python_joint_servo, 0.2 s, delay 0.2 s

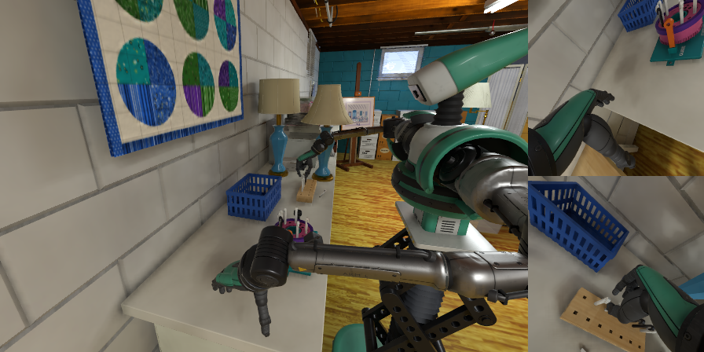R joints 116 92 -123 115 67 -50 31, 452 -396 130, -1 0 -100, 100 0 -1, 8, tips 16 31 124, 15 63 126, 7 43 74, -10 40 66, -21 39 60. L joints 30 90 -36 92 116 -54 -48, 445 456 136, 0 1 -100, -77 63 1, 96, tips 15 17 120, 21 -111 122, 4 -112 123, -12 -112 118, -28 -109 99. Torso joints 356. Base. Camera 303 800 548, 28 -90 -34, -96 -29 -1
right.servo_j([2.021, 1.604, -2.141, 2.008, 1.172, -0.868, 0.548])
right.gripper.move(0.008)
right.move_thumb(0.016, 0.031, 0.124)
right.move_index(0.015, 0.063, 0.126)
right.move_middle(0.007, 0.043, 0.074)
right.move_ring(-0.010, 0.040, 0.066)
right.move_little(-0.021, 0.039, 0.060)
left.servo_j([0.528, 1.575, -0.633, 1.609, 2.024, -0.947, -0.832])
left.gripper.move(0.096)
left.move_thumb(0.015, 0.017, 0.120)
left.move_index(0.021, -0.111, 0.122)
left.move_middle(0.004, -0.112, 0.123)
left.move_ring(-0.012, -0.112, 0.118)
left.move_little(-0.028, -0.109, 0.099)
torso.move(0.356)
base.move(0.000, 0.000, 0.000)

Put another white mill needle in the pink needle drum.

right.servo_j([2.005, 1.600, -2.151, 2.010, 1.149, -0.848, 0.568])
right.move_index(0.015, 0.063, 0.125)
right.move_middle(0.006, 0.043, 0.074)
left.move_middle(0.004, -0.111, 0.123)
left.move_ring(-0.013, -0.112, 0.119)
